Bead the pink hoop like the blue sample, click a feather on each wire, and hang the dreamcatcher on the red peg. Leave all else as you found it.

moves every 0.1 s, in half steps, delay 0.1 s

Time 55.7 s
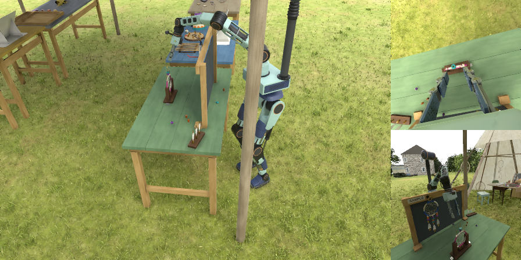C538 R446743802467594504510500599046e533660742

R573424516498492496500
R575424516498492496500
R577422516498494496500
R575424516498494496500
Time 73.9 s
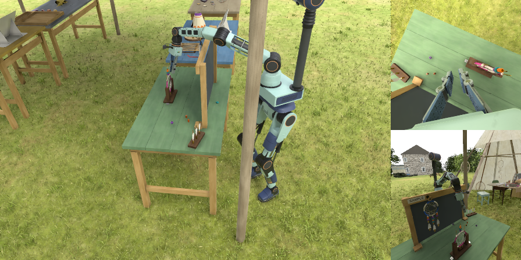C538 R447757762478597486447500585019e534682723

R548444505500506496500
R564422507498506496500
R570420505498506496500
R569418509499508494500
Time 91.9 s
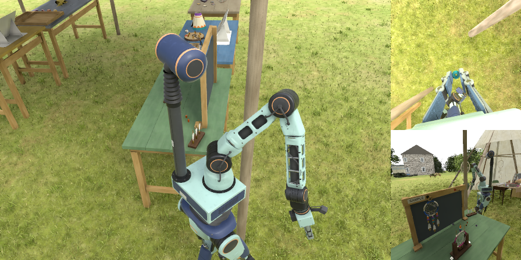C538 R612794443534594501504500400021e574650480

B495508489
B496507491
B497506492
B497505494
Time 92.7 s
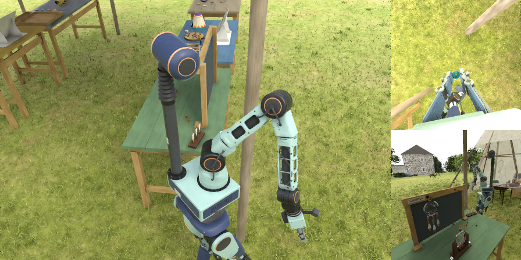C538 R605794441534594500499500400021e569650479

hold
hold
B500501500
B499502500
B498504500
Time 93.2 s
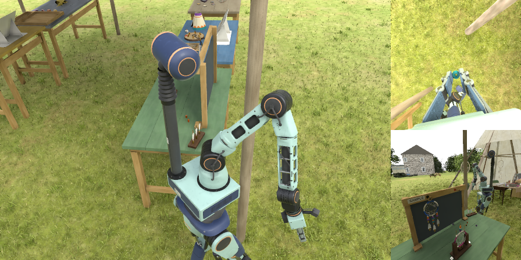C538 R605794441534594500499500400021e569650480

B497505500
B496507500
B495508499
B495510499
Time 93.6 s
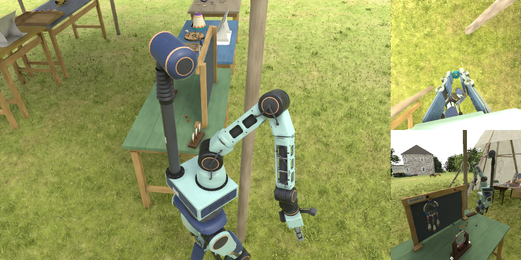C538 R602794443534594500499500400021e566650481

B494511500
B493512500
B493513499
B492515499
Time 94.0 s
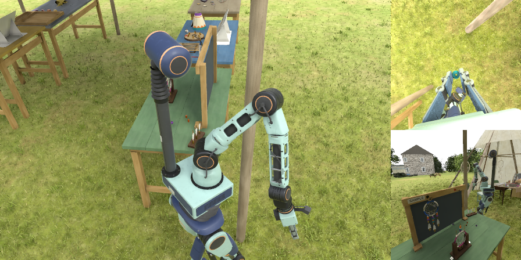C538 R596794445534594500499500400021e560650483

B491517499
B491518500
B490519500
B489520499
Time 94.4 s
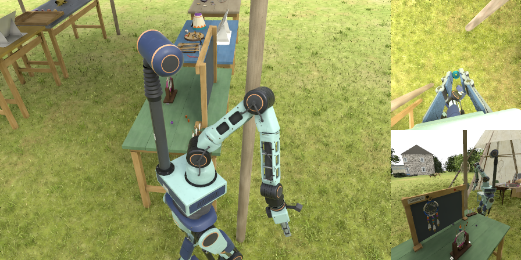C538 R589794449534594500499500400021e552650487

B488522499
B488523499
B487524499
B486525499
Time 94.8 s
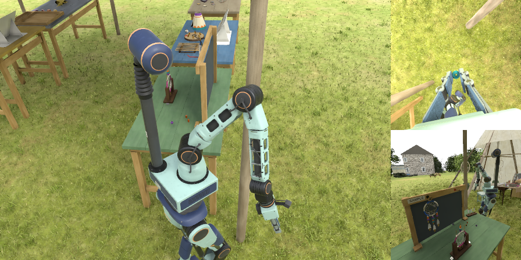C538 R578794453534594499499500400021e542650492

B486527499
B485528499
B485529499
B484530499
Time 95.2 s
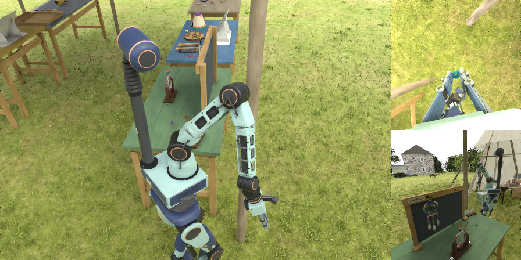C538 R566794459534594499498500400021e530650498

B483531499
B483531499
B483532499
B482533498
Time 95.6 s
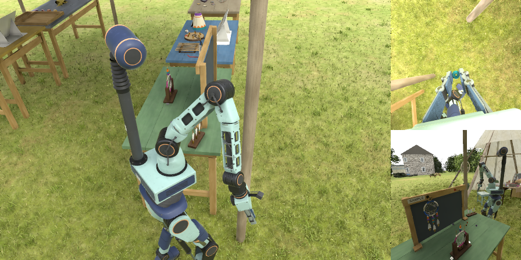C538 R552794466534594499498500400021e516650504

B482534498
B481535499
B481536499
B480537499
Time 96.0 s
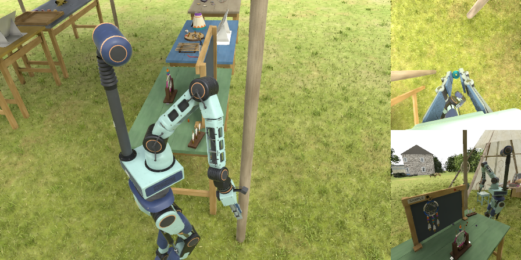C538 R536794473534594499498500400021e501650512

B480538498
B480538498
B479539498
B479539499
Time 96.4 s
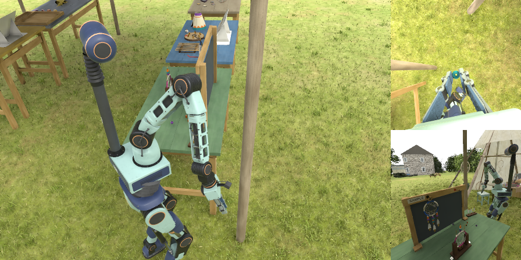C538 R519794481534594499497500400021e484650520

B479539499
B479539499
B478540498
B478541498
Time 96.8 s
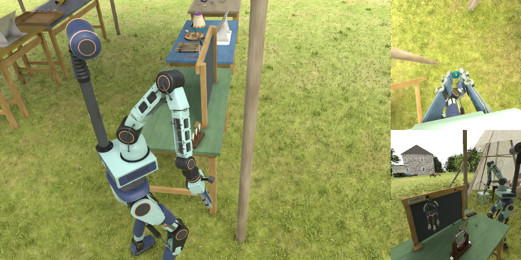C538 R502794489534594499497500400021e466650529

B478541498
B478541499
B478541499
B478541498
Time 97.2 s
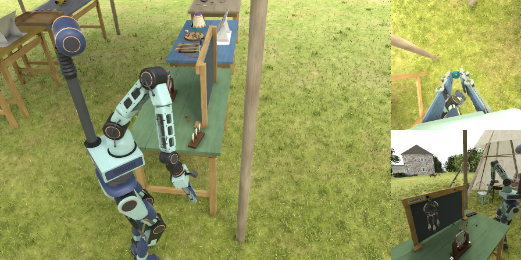C538 R483794498534594499496500400021e448650538

B478542498
B478542499
B478541499
B478541498
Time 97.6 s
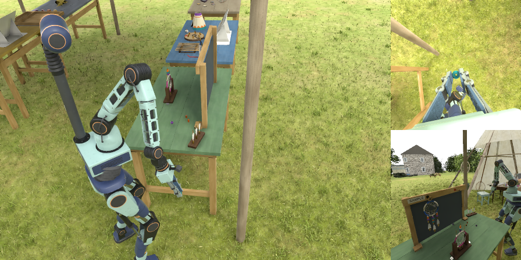C538 R465794507534594498496500400021e430650547

B478541498
B478541498
B478540499
B479539499
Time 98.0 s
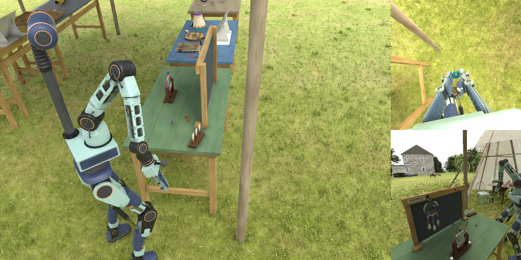C538 R447794516534594498495500400021e412650556

B479540499
B479540498
B479539498
B479538498
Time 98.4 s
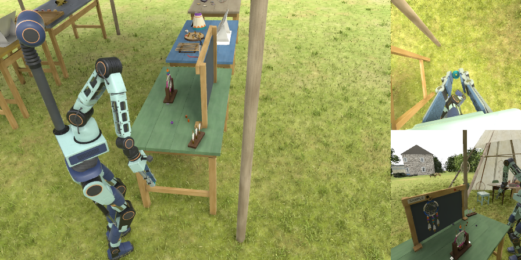C538 R429794525534594498495500400021e395650565

B479538499
B480538499
B481537499
B481536498
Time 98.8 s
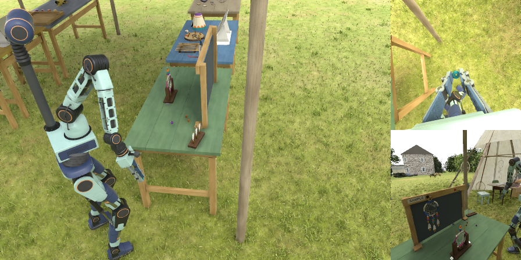C538 R413794533534594498494500400021e378650574

B481535498
B481535499
B482534499
B482533499
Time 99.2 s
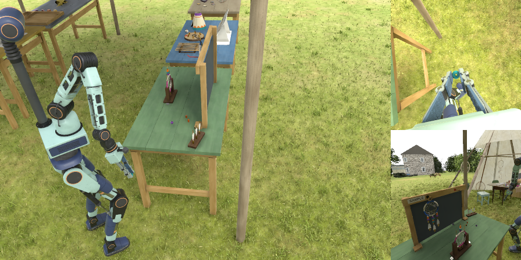C538 R397794541534594498494500400021e363650582

B483531499
B483531499
B484530499
B485529499
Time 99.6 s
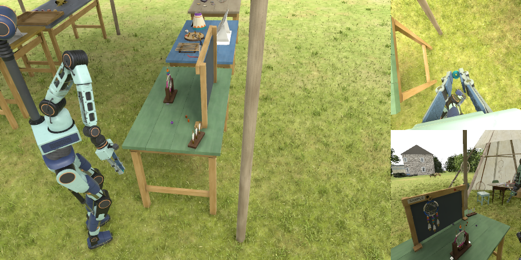C538 R383794548534594498494500400021e349650589

B485527499
B485527499
B486526499
B487525499
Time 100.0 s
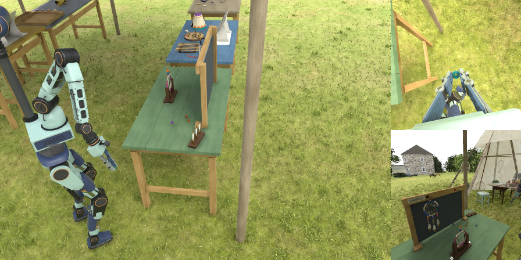C538 R372794554534594498493500400021e338650595

B488523499
B489522499
B489521499
B489519499
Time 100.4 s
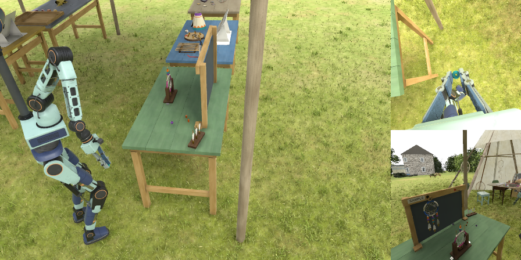C538 R362794560534594497493500400021e328650600

B490518499
B491517499
B492515500
B493513500
